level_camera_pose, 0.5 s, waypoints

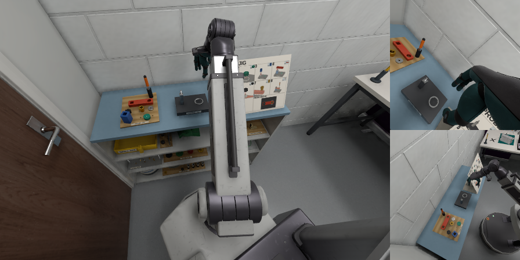R 28 409 637, 0 100 0, -39 0 92, 51, tips 15 15 122, 23 82 123, 6 81 123, -9 31 78, -18 32 70. Camera 690, 0 81 59, 100 0 0
R507602409500600500461500592051t500500500i500500500m500500500r500500500l500500500

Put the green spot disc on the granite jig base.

R480620406500600499487501599050t500499500i501500500m500501500r500499500l500501501
